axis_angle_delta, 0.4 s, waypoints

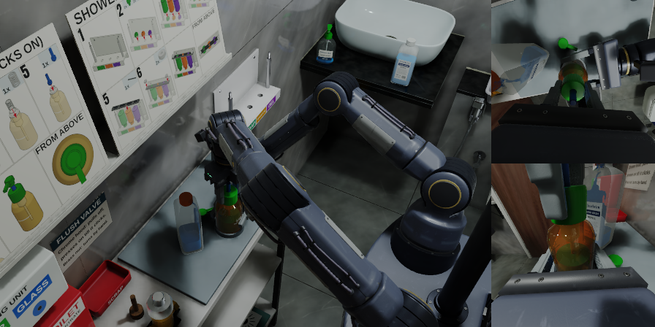R 539 3 56, -8 98 -21, 100 8 0, 71. L 541 -4 144, 0 0 -100, -31 -95 0, 44. Base. Camera 100 729 1098, 34 -63 -70, -88 -48 1

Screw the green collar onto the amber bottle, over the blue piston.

right position: 0.0 0.0 0.0; rotation: -0.26 -0.02 -0.96 0.7; gripper: 8.9
left position: 0.0 0.1 0.1; rotation: 0.00 0.19 0.98 0.4; gripper: 5.8
base: 0.0 0.0 0.0
